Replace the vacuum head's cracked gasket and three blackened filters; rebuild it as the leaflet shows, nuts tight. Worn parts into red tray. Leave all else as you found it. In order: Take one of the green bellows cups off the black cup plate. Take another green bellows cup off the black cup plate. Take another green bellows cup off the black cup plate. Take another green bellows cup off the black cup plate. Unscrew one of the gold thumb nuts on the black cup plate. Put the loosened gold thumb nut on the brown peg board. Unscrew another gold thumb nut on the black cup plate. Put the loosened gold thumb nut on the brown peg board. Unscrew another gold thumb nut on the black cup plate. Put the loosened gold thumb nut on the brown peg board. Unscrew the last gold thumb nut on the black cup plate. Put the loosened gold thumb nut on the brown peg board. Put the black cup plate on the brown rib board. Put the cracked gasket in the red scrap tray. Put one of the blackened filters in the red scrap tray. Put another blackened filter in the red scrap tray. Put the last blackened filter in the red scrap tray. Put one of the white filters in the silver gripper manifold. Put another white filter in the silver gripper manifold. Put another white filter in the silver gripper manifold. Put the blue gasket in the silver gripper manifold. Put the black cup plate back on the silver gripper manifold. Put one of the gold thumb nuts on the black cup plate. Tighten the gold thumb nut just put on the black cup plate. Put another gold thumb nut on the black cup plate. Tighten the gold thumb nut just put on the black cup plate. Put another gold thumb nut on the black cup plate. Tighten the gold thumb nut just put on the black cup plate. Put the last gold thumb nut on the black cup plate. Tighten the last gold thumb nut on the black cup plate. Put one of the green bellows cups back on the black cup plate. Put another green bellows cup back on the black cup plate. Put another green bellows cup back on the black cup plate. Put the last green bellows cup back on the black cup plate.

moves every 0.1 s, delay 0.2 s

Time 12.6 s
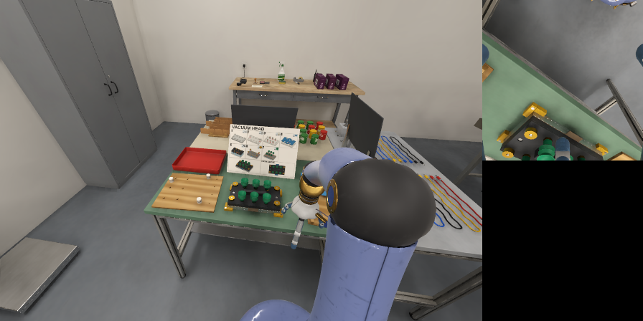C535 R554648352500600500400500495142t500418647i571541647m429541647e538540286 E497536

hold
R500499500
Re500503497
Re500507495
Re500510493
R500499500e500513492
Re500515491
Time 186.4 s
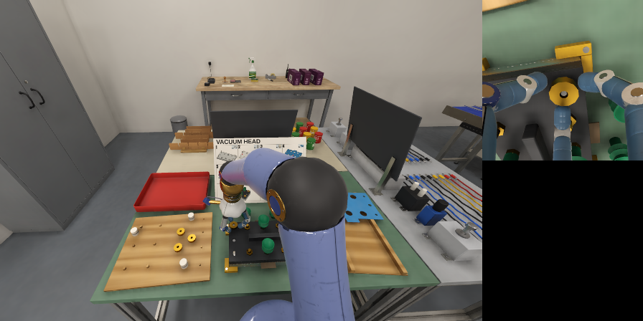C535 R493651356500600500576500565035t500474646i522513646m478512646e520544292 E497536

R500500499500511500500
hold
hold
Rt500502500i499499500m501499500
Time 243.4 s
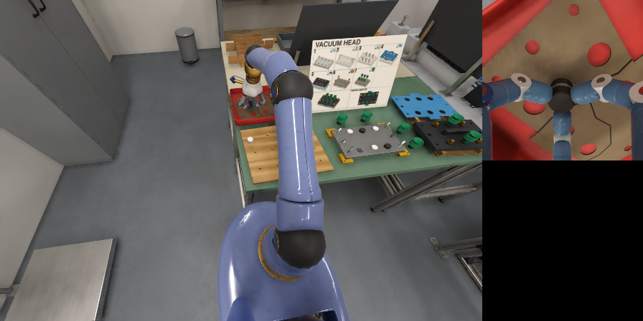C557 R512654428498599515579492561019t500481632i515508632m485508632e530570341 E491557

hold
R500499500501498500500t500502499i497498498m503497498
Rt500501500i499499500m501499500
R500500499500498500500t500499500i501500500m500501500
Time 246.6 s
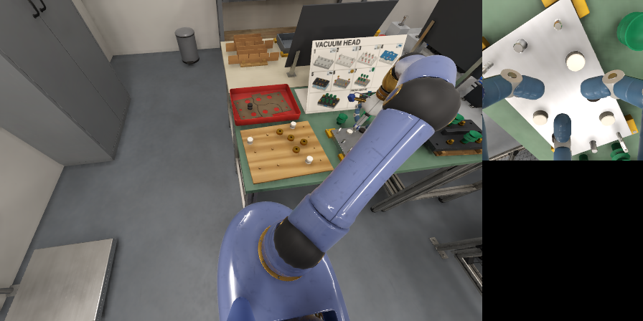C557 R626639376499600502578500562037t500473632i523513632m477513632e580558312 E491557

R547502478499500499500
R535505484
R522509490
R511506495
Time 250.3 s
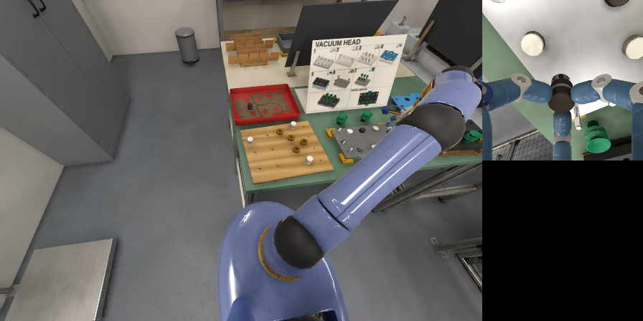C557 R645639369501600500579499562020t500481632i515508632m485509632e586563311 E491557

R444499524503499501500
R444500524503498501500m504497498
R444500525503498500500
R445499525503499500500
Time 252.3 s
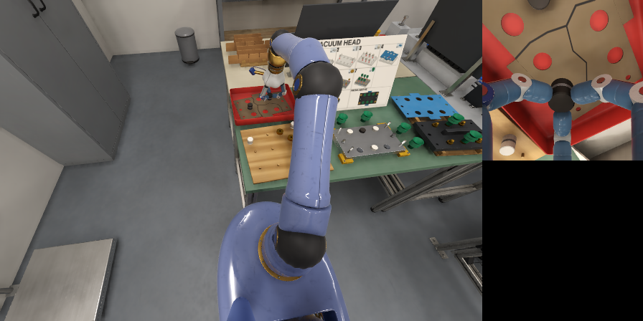C557 R530641429500598517573488568020t500481632i515508632m485508632e537567339 E491557

R500525501
R501513500
R501504499501500500500
hold
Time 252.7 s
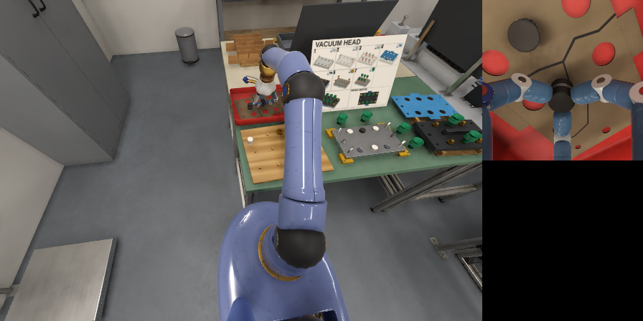C557 R527654431500598518573488568020t500481632i515508632m485508632e537571342 E491557

hold
R500500500500499500500i497498498m503498498
R500500500500498500500t500501500i499499500m501499500
R500500500500497500500t500499500i501500500m499500500
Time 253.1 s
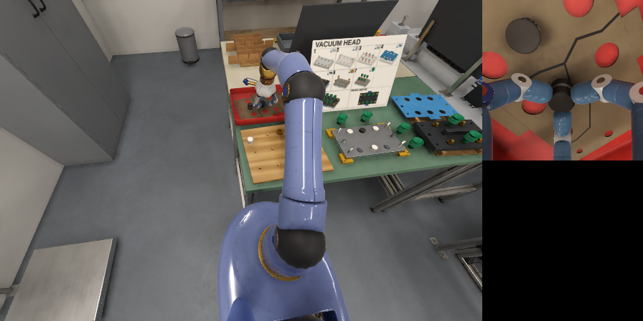C557 R527654431500598519573488568020t500481632i515508632m485508632e537570341 E491557

R501500500500497499500t500498500i501501500m499501500
R501499500t500498500i502501500m498501500
R500497500t500497500i502502500m498501500
R500489500t500495500i505503500m494503500
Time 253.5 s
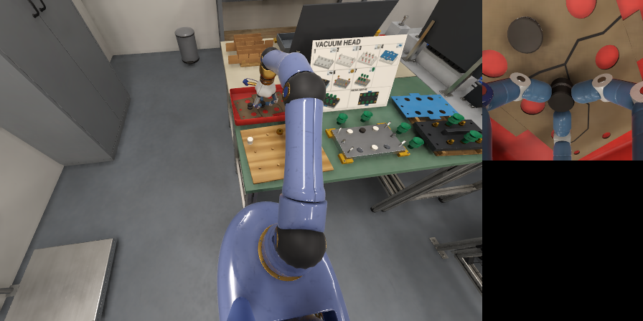C557 R528654431500598519570487570023t500479632i516509632m484509632e537570341 E491557

R501480499t500495500i506504500m494504500
R506469495
R513463488500499500500e511479485
R528474475498494499500
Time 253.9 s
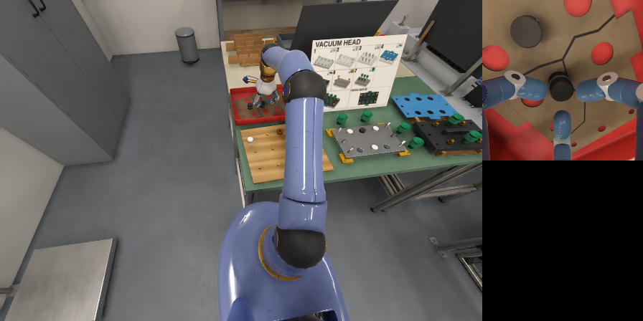C557 R528648430500598519570487570034t500474633i521512632m478512632e537567339 E491557

R542488465497488498500
R548497461496485498500
R550500462496484497500
R554501468496483497500
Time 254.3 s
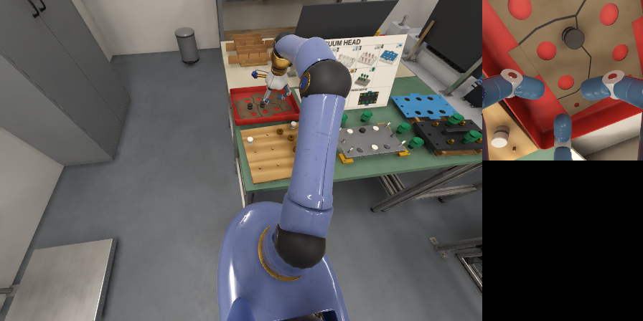C557 R542639419499599517561487578037t500473632i523513632m477513633e547555328 E491557

R559500475495483498500
R560500480495484498500
R561501482496484498500
R560500483496484498500
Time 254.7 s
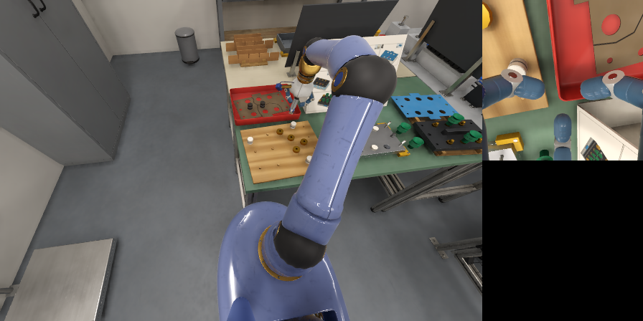C557 R565639406499599511539490592037t500473632i523513632m477513633e559552321 E491557

R560500483496484498500e529511495
R561500483496484498500e530514496
R561500483496484498500
R560500484496483499500
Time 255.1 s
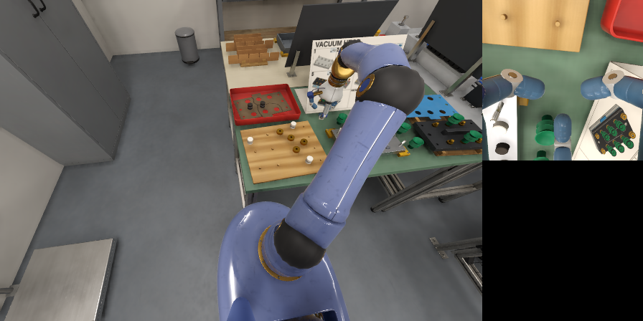C557 R592639398499600506515494599037t500473632i523513632m477513633e571557318 E491557

R560500483497484499500
R558501484498488499500
R552501485498492499500
R539505489499496499500
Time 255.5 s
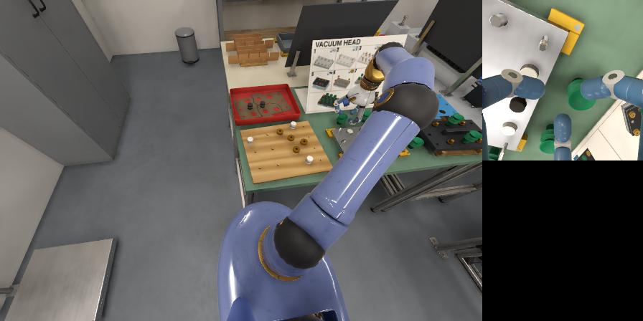C557 R618639391499600501491499600037t500473632i523513632m477513633e582566318 E491557

R525509493
R513506497500500499500
hold
hold
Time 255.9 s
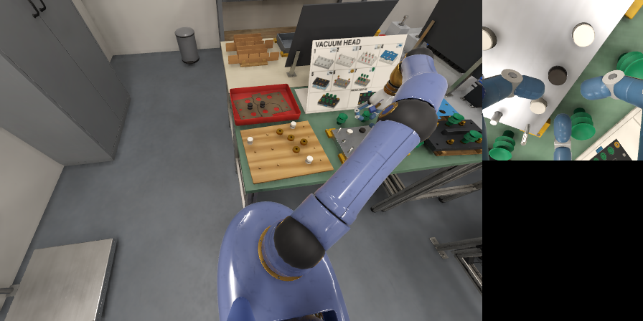C557 R633641387500600500486500599037t500473632i523513632m477513633e587573319 E491557

hold
hold
hold
R499500500
hold
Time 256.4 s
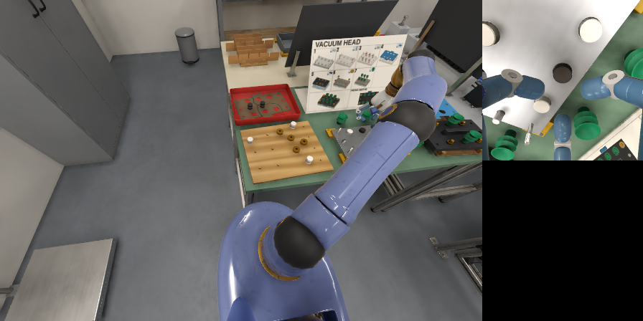C557 R633641387500600500486500599037t500473632i523513632m477513633e587573319 E491557

hold
hold
R500515501
R500530501
R500532501
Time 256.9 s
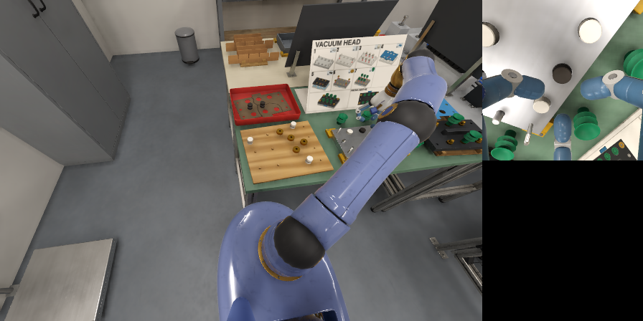C557 R633642387500600500486500599037t500473632i523513632m477513633e588573320 E491557

R500524501
R500513500
R500504500
hold
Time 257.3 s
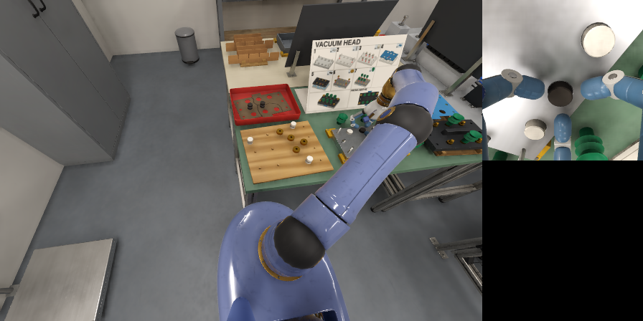C557 R633654387500600500486500599037t500473632i523513632m477513633e589576320 E491557

hold
Rt500504500i498499500m502499500
Rt500506500i496498500m504498500
hold
Rt500504500i496498500m504498500
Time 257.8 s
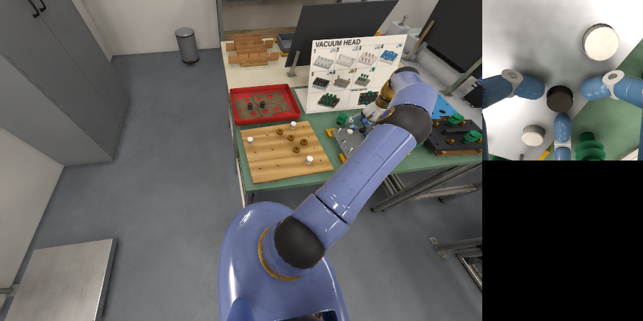C557 R633655387500600500486500599035t500475632i522513632m478513632e589576320 E491557

Ri496498500m504497500
Rt500502500i496498500m504497500
Rt500497500i496497500m504497500
Rt500497500i496497500m504498500
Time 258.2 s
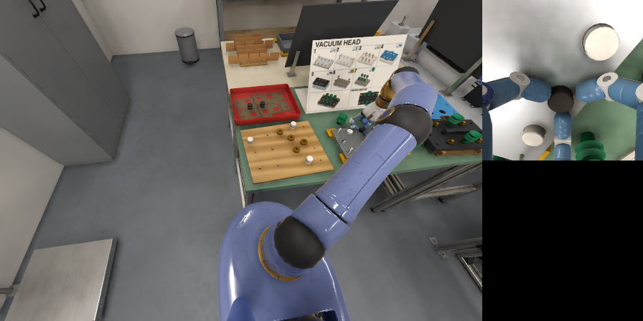C557 R633655387500600500486500599025t500480633i518511632m482510632e589576320 E491557

Ri496497500m500501500
Rt500501500i499500500m501500500
Rt500504499i498499498m503498498
Rt500505498i497498497m505497497
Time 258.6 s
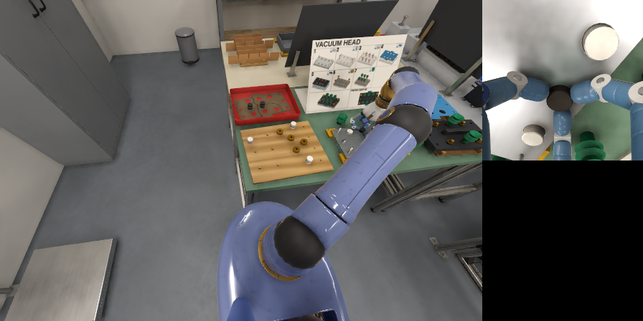C557 R633655387500600500486500599022t500477633i514508633m484509633e589576320 E491557

Rt500503499i497498498
Rt500503499
hold
Ri496498499
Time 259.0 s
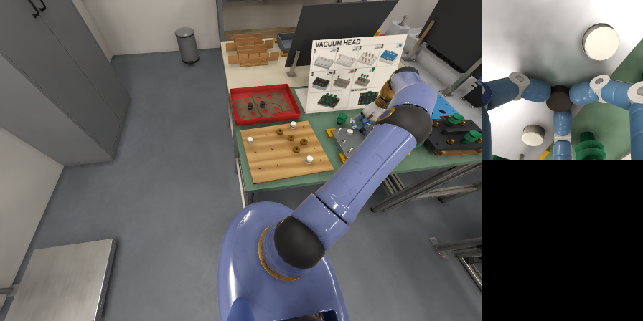C557 R633655387500600500486500599020t500479632i514508632m486509632e589576320 E491557

Ri496498498m504497498
R500498500t500503498
R500486500
R498472501t500504498
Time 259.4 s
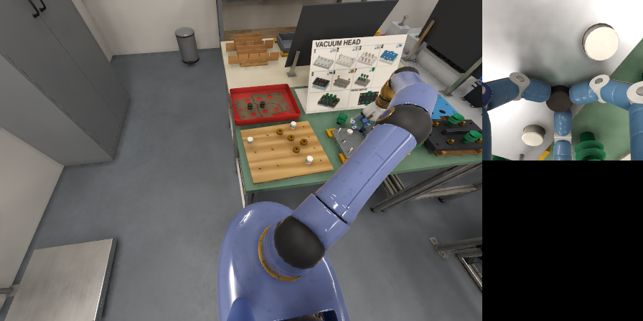C557 R633655387500600500486500599019t500479632i514508632m486509632e589576320 E491557

R485462504m505497497
R470460508
R454474512502500500500e482472494
R444492516504500500500i495498497m506497497
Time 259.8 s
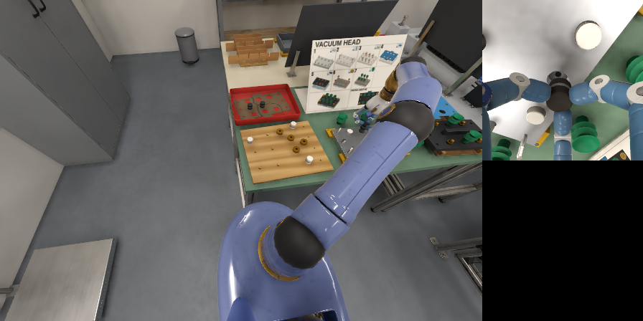C557 R629642388500600500486500599019t500479632i514508632m486509632e584569320 E491557

R438499517505500500500
R437499517505500500500
R438499517505500501500
R438500517504500501500
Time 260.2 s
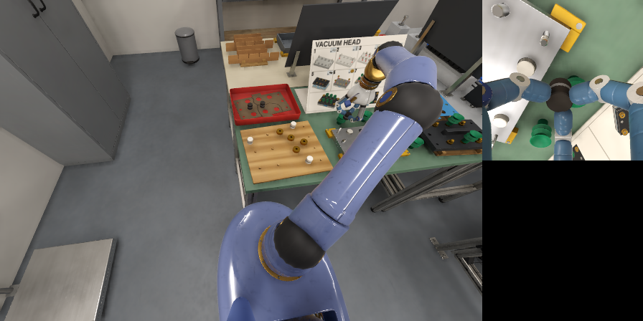C557 R605638395501600506486494599019t500480632i513508632m486509632e574557317 E491557

R437500517505500501500
R437499518505500500500
R438499517505500500500
R438500520505499500500e479497508
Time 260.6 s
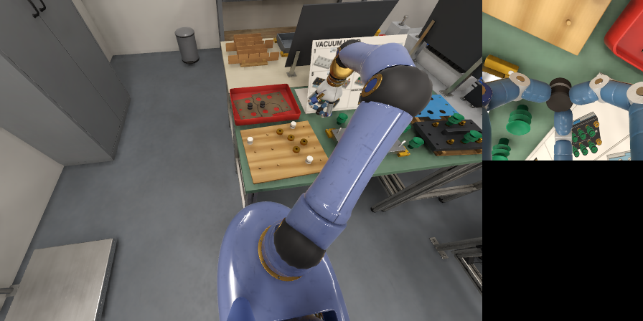C557 R577638403501599513486487598019t500480632i513508632m486509632e563552318 E491557

R445500529505499501500
R456500540505500501500
R465502551505500500500
R474506554504500500500
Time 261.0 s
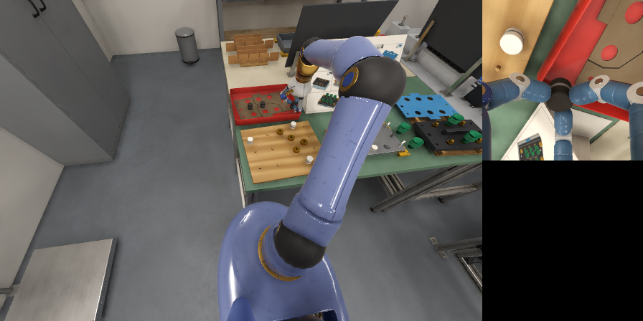C557 R552638414501598520486481597019t500480632i513508632m486509632e554555326 E491557

R484522542503500500500
R493537525
R498535512
R500527504
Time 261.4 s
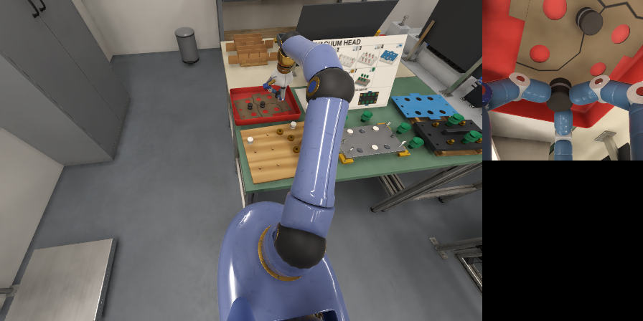C557 R542645434501597523486477596019t500480632i513508632m486509632e548571340 E491557

R502515499
R501504499
hold
hold
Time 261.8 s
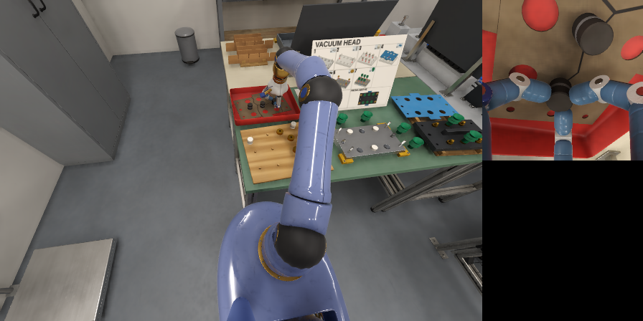C557 R542654435501597524486476596019t500480632i513508632m486509632e548573341 E491557

hold
hold
hold
R501500500
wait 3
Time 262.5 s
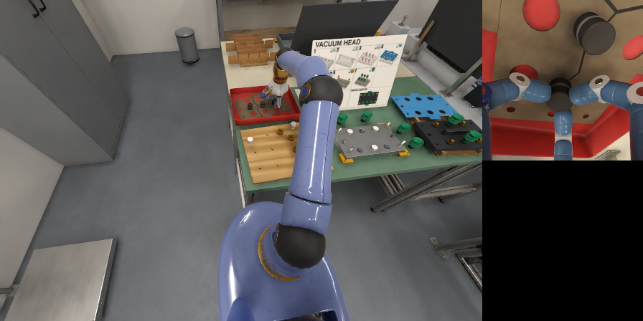C557 R542654435501597524486476596019t500480632i513508632m486509632e548573341 E491557

R500499500500501500500t500502499i498499499m503498498
R500499500500502501500t500500501i499500500m501500500
R500500500500503501500t500499500i501500500m499500500
Rt500498500i501501500m498501500
R500499500500501500500t500498499i502501499
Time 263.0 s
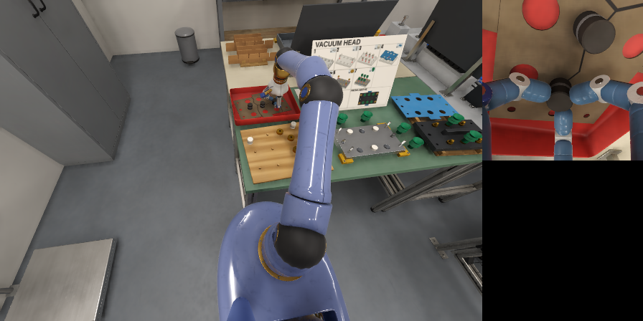C557 R542654435501597524488476596020t500479633i514508632m486509633e548573341 E491557

R500497499t500497499i503502499m498502499
R500489499t500493500i508505500m493504500
R499481498t500496500
R495476490
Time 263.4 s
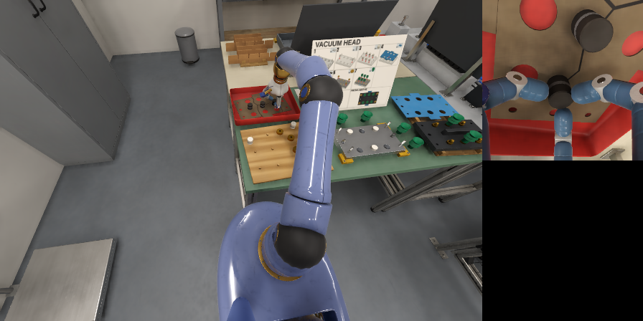C557 R542653435502597524489476596026t500476632i516509632m484511632e548572341 E491557

R490475479m497501500
R483483465497501501500
R477494455494501501500e497470476
R474499451493501500500e496472476
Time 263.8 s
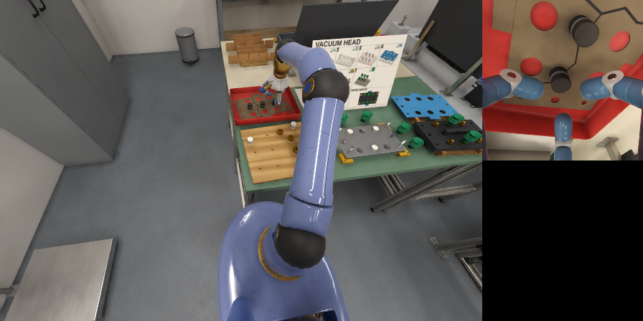C557 R539643429501597525489476596038t500473632i523513632m477514633e547561334 E491557

R475500450492501500500
R475500449492501501500
R474500449492502501500
R474500450492502501500
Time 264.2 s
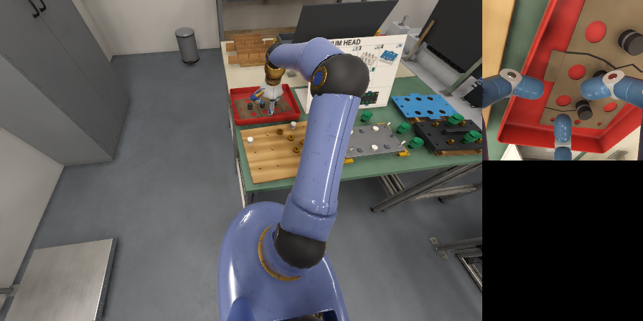C557 R528643408501599515491485598038t500473632i523514632m477514633e544549323 E491557

R474501451492501501500
R476500453492501501500
R478500457493501501500
R483501467495500500500
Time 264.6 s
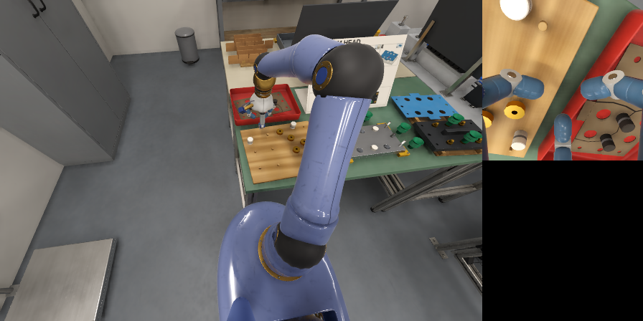C557 R517643386500600506494494600038t500473632i523514632m477514633e540542312 E491557

R488502477497500500500
R494501488
R498500496
hold
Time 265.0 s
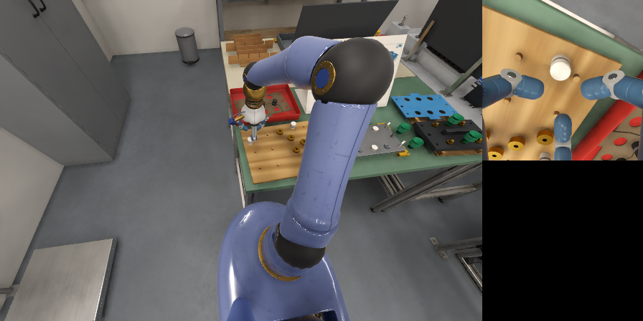C557 R511643373500600501494499600038t500473632i523514632m477514633e537539307 E491557

hold
R499507502
R498514503
R498518502
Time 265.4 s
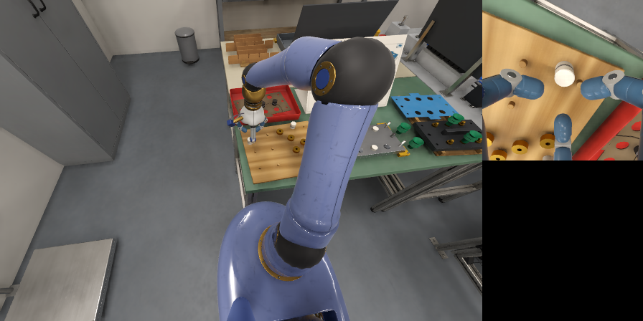C557 R511644373500600500494500600038t500473632i523514632m477514633e537539309 E491557

R499518500
R499516500
R500514501
R501508500
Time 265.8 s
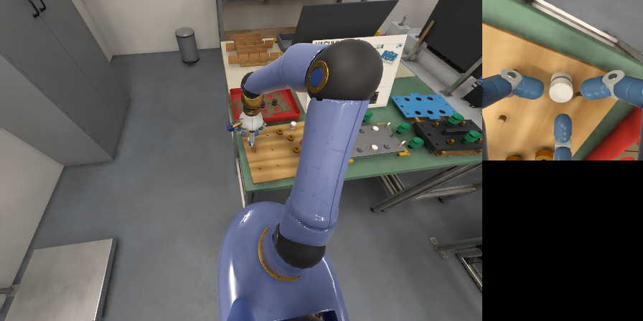C557 R510652373500600500494500600038t500473632i523514632m477514633e537542313 E491557

hold
R500500500
hold
hold
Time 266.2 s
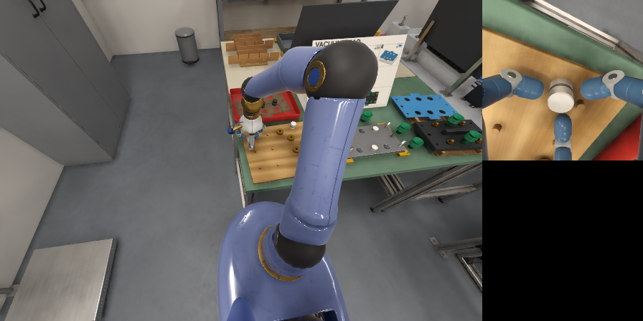C557 R510654373500600500494500600038t500473632i523514632m477514633e537542314 E491557

hold
Rt500506500i496497500m504497500
hold
Rm504497500
Rt500503500i496498500m504497500
Ri496498500m504498500
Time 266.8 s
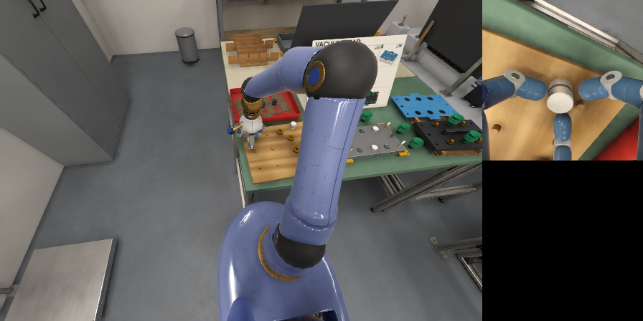C557 R510654373500600500494500600030t500478632i520511632m480512633e537542314 E491557

Rt500503500i496498500m505498500
Rt500503500i496498500m505498500
Rt500504500i496498500m505497500
Rt500500499i499499499m502499498
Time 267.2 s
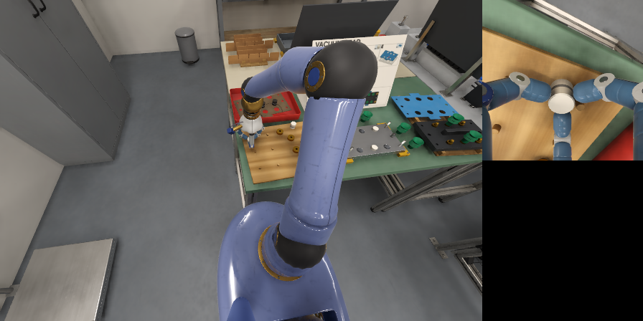C557 R510654373500600500494500600022t500480632i516509632m484509633e537542314 E491557

Rt500501498i496498497m504497496
Rt500503497i495497496m505497495
Rt500503498m505497497
hold
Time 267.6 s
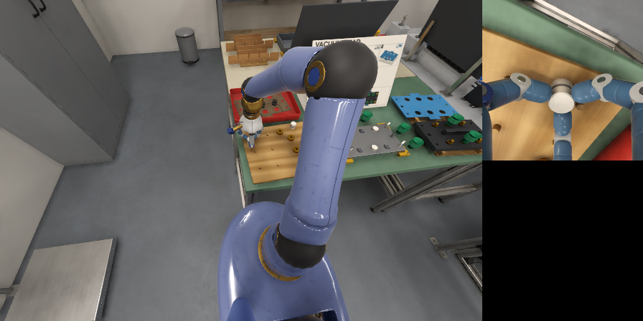C557 R510654373500600500494500600020t500481632i515508632m485508632e537542314 E491557

Rm504498498
hold
hold
R500489500t500505498i493496496m507496496
R500478500t500505497i492496495m508496495
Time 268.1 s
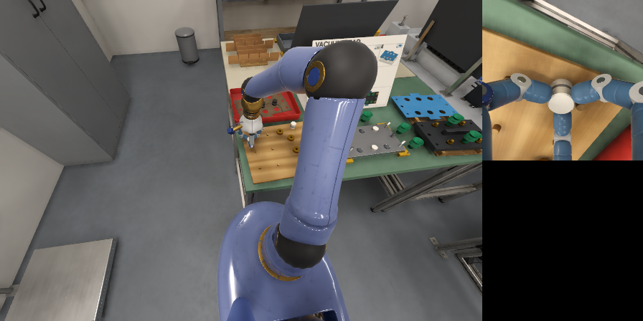C557 R510654373500600500494500600020t500481632i515508632m485508632e537542314 E491557

R500468499
R500464500t500505497
R500468500
R500476500
